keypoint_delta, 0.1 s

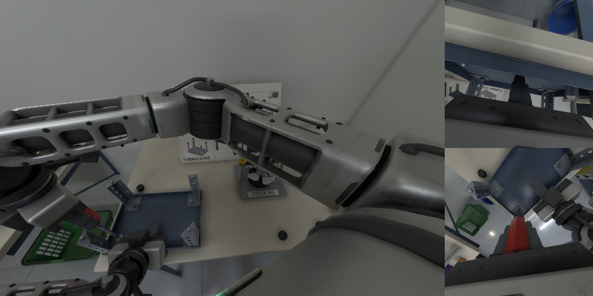R -286 322 109, -1 100 -1, 87 0 -49, 29. L -194 480 134, -5 70 72, -100 0 -7, 0. Base. Head -26 46. Camera 499, 0 72 70, 100 0 0

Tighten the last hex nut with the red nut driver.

R499500501487500510517500494 L499503500501502499501502499 B500500500 E499499
